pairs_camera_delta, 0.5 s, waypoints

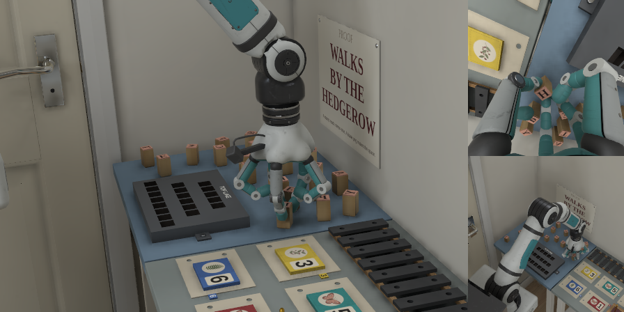R 85 84 1296, 6 94 34, 29 -34 89, 16, tips 0 -23 146, 26 -9 108, 7 10 147, -7 10 147, -26 -8 108. Camera 559, -6 -94 -34

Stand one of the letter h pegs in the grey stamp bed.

position x=-24 y=-36 z=-15 rotation rx=+0.4 ry=+6.1 rz=+2.2 grip=-15 thumb thumb_x=+0 thumb_y=+10 thumb_z=-5 index index_x=+0 index_y=+0 index_z=+0 middle middle_x=-3 middle_y=-7 middle_z=-4 ring ring_x=+3 ring_y=-7 ring_z=-4 little little_x=+0 little_y=+0 little_z=+0
